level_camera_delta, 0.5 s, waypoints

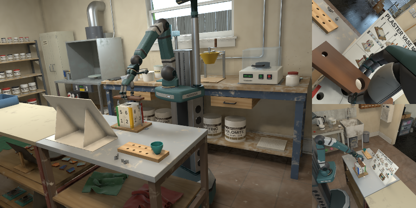R -200 328 1464, -6 100 2, -58 -1 -82, 46, tips 15 14 125, 24 74 125, 7 75 125. Base. Camera 1346, -2 26 97, 100 8 0

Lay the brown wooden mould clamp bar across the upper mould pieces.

R497516499500500500485t501512499i499494499m500495499 B500500500
